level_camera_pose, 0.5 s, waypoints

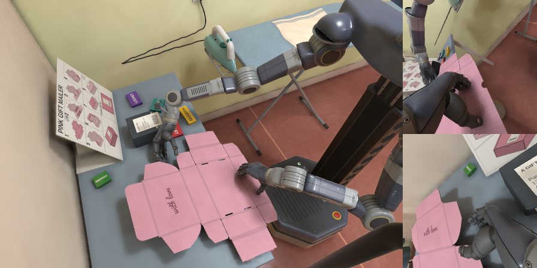R -161 895 532, 36 31 -88, -83 54 -15, 60, tips 15 10 124, 21 84 125, 4 84 125, -12 85 122, -27 87 109. L 166 955 445, -29 95 -12, 45 3 -89, 80, tips 15 0 124, 21 -95 126, 4 -95 125, -12 -95 122, -27 -93 108. Base. Camera 954, -3 81 58, 100 3 0
R460724383536531412417554485060t500500500i500500500m500500500r500500500l500500500 L541739361471595488545503411080t500500500i500500500m500500500r500500500l500500500 B500500500

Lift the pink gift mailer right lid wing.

R463724374536531412417554485059 L542739361472595488545502411080i500501499l500498499
